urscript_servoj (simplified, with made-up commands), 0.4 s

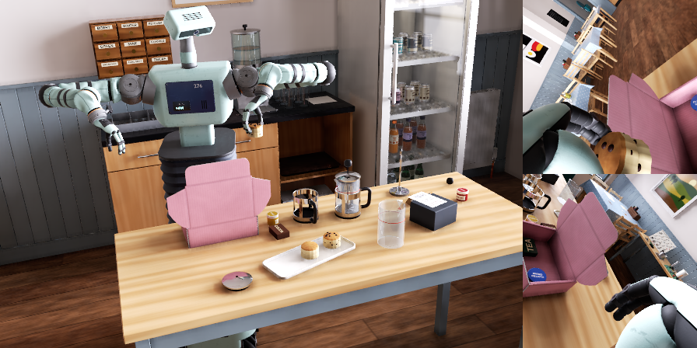R joints 38 89 -27 128 108 -61 22, 398 -241 313, 6 6 -100, 70 71 9, 63, tips 13 1 105, 18 77 105, 4 77 105. L joints 45 91 -25 132 106 -68 29, 400 244 358, 19 6 -98, -70 71 -9, 45, tips 13 -11 105, 17 -68 106, 3 -69 105. Torso joints 341. Base. Camera 2139 237 897, -93 1 -38, 3 100 -6
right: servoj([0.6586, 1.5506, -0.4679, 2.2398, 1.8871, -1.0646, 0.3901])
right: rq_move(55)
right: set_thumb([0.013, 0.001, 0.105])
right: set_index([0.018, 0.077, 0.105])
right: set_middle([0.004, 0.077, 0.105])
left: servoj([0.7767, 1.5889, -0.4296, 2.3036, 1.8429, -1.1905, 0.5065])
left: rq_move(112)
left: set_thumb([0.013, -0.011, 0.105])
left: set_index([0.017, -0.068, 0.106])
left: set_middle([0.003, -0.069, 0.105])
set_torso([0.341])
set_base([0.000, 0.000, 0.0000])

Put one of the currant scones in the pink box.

right: servoj([0.6605, 1.5474, -0.4699, 2.2384, 1.8848, -1.0662, 0.3916])
left: servoj([0.7767, 1.5874, -0.4306, 2.3010, 1.8431, -1.1913, 0.5044])
left: rq_move(157)
left: set_thumb([0.013, -0.017, 0.104])
left: set_index([0.017, -0.064, 0.106])
left: set_middle([0.003, -0.067, 0.105])
set_base([-0.009, -0.024, 0.1834])
